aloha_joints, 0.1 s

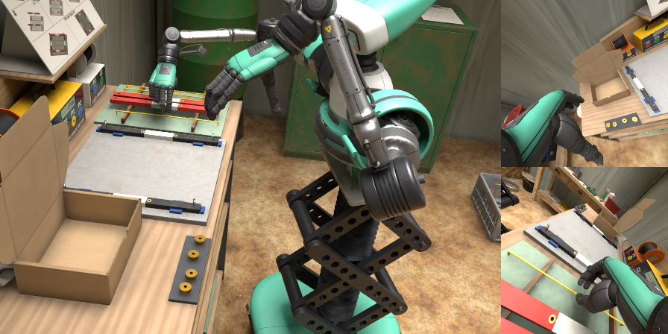R joints 81 72 -73 81 126 -74 -74, 514 -345 918, 3 11 -99, 24 97 11, 13, tips 15 33 125, 24 61 126, 6 61 126, -10 41 66, -22 39 60. L joints 116 67 -49 104 88 -114 34, 413 323 1268, 0 0 -100, -100 0 0, 96, tips 15 12 123, 21 -106 124, 4 -106 125, -13 -107 122, -28 -104 102. Torso joints 222. Base. Camera 589 1151 1701, -20 -81 -55, -98 18 9
[2.022, 1.169, -0.847, 1.816, 1.534, -1.991, 0.593, 1.00, 0.015, 0.012, 0.123, 0.021, -0.106, 0.124, 0.004, -0.106, 0.125, -0.013, -0.107, 0.122, -0.028, -0.104, 0.102, 1.406, 1.250, -1.272, 1.412, 2.194, -1.291, -1.296, 0.14, 0.015, 0.033, 0.125, 0.024, 0.061, 0.126, 0.006, 0.061, 0.126, -0.010, 0.041, 0.066, -0.022, 0.039, 0.060, 0.222, 0.000, 0.000, 0.000]

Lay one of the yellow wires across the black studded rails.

[2.025, 1.166, -0.846, 1.814, 1.534, -1.993, 0.593, 1.00, 0.015, 0.012, 0.123, 0.021, -0.106, 0.124, 0.004, -0.106, 0.125, -0.013, -0.107, 0.122, -0.028, -0.104, 0.102, 1.420, 1.250, -1.312, 1.407, 2.207, -1.272, -1.315, 0.14, 0.015, 0.034, 0.125, 0.024, 0.061, 0.126, 0.007, 0.062, 0.126, -0.010, 0.040, 0.065, -0.021, 0.039, 0.060, 0.221, 0.000, 0.000, 0.000]
